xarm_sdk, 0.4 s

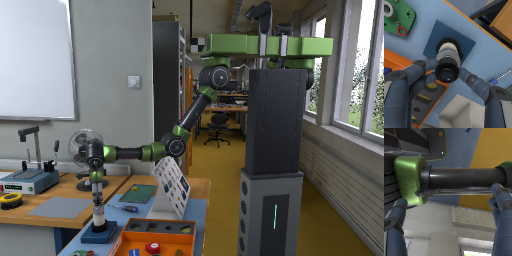R 236 -245 1625, 0 0 -100, 100 0 0, 126, tips 0 -75 145, 12 74 147, -12 74 147. L 20 774 1026, -2 0 -100, 99 16 -2, 28, tips 0 23 144, 12 -22 146, -12 -22 146. Base. Camera -1138 555 1558, 97 -18 -18, -18 -98 1
right.set_servo_cartesian([235.7, -244.7, 1625.3, -179.9, 0.1, 90.0])
right.set_gripper_position(850)
right.move_thumb(0.0, -75.2, 145.4)
right.move_index(11.5, 73.7, 146.7)
right.move_middle(-11.5, 73.7, 146.7)
left.set_servo_cartesian([20.4, 774.4, 1025.5, -179.0, -0.2, 99.4])
left.set_gripper_position(189)
left.move_thumb(0.0, 23.1, 144.3)
left.move_index(11.5, -22.2, 145.9)
left.move_middle(-11.5, -21.8, 146.0)
base.move(0.0, 0.0, 0.0)

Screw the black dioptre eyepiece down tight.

right.set_servo_cartesian([235.5, -243.8, 1625.5, -179.9, 0.1, 90.0])
right.move_thumb(0.0, -74.5, 145.7)
left.set_servo_cartesian([20.4, 776.0, 1026.8, -179.9, 0.0, 84.2])
left.set_gripper_position(215)
left.move_thumb(0.0, 25.6, 144.5)
left.move_index(11.5, -24.6, 146.1)
left.move_middle(-11.5, -24.2, 146.3)
